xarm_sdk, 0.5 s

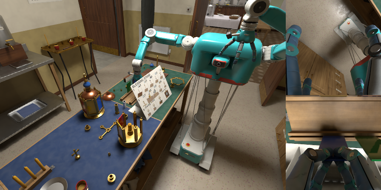R 336 -576 924, 0 -1 -100, -71 71 -1, 7, tips 0 -10 124, 10 0 124, 0 10 124, -11 0 124. L 414 67 1359, 0 0 -100, 0 -100 0, 126, tips 0 73 123, 73 0 123, 0 -73 123, -73 0 123. Base. Camera 1247 32 1645, -68 -42 -60, -52 86 -1
right.set_servo_cartesian([335.7, -575.9, 923.8, -179.6, 0.0, -134.9])
right.set_gripper_position(48)
right.move_thumb(0.0, -10.2, 123.5)
right.move_index(9.6, 0.0, 124.3)
right.move_middle(0.0, 10.3, 124.2)
right.move_ring(-10.6, 0.0, 123.9)
left.set_servo_cartesian([413.6, 67.1, 1358.7, 179.9, 0.1, 0.0])
left.set_gripper_position(850)
left.move_thumb(0.0, 72.7, 123.1)
left.move_index(72.8, 0.0, 123.1)
left.move_middle(0.0, -72.8, 123.1)
left.move_ring(-72.8, 0.0, 123.1)
base.move(0.0, 0.0, 0.0)

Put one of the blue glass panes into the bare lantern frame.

right.set_servo_cartesian([336.3, -576.0, 938.3, -179.4, 0.4, -134.9])
right.set_gripper_position(0)
right.move_thumb(0.0, 4.5, 115.5)
right.move_index(-8.5, 0.0, 111.7)
right.move_middle(0.0, -10.6, 110.5)
right.move_ring(9.5, 0.0, 111.2)
left.set_servo_cartesian([413.7, 67.1, 1358.7, 179.9, 0.1, 0.0])
base.move(-0.2, 0.0, 0.0)
